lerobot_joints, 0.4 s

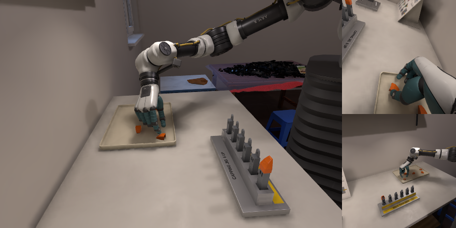R joints 9 63 81 93 -66 -28, 437 -504 48, -9 26 -96, 95 32 0, 16, tips 15 25 125, 16 69 125, 7 44 75, -10 40 66, -21 39 59. Torso joints 329. Base. Camera 867 -147 366, -73 -53 -44, -57 82 -4
{"j1.pos": 9.0, "j2.pos": 62.6, "j3.pos": 80.7, "j4.pos": 92.7, "j5.pos": -65.6, "j6.pos": -27.7, "grip.pos": 17, "thumb_x.pos": 15.3, "thumb_y.pos": 25.2, "thumb_z.pos": 124.8, "index_x.pos": 15.5, "index_y.pos": 69.2, "index_z.pos": 125.2, "middle_x.pos": 6.6, "middle_y.pos": 44.0, "middle_z.pos": 74.8, "ring_x.pos": -9.9, "ring_y.pos": 40.3, "ring_z.pos": 66.0, "little_x.pos": -21.4, "little_y.pos": 39.4, "little_z.pos": 59.4, "t1.pos": 328.6, "forward.pos": 0.0, "left.pos": 0.0, "turn_left.pos": 0.0}

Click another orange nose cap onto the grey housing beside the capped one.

{"j1.pos": 10.6, "j2.pos": 58.6, "j3.pos": 77.3, "j4.pos": 89.5, "j5.pos": -66.4, "j6.pos": -30.4, "grip.pos": 17, "thumb_x.pos": 15.5, "thumb_y.pos": 25.7, "thumb_z.pos": 124.9, "index_x.pos": 15.5, "index_y.pos": 69.3, "index_z.pos": 125.2, "middle_x.pos": 6.5, "middle_y.pos": 44.0, "middle_z.pos": 74.7, "ring_x.pos": -9.9, "ring_y.pos": 40.3, "ring_z.pos": 65.6, "little_x.pos": -21.2, "little_y.pos": 39.2, "little_z.pos": 59.2, "t1.pos": 328.6, "forward.pos": 0.0, "left.pos": 0.0, "turn_left.pos": 0.0}
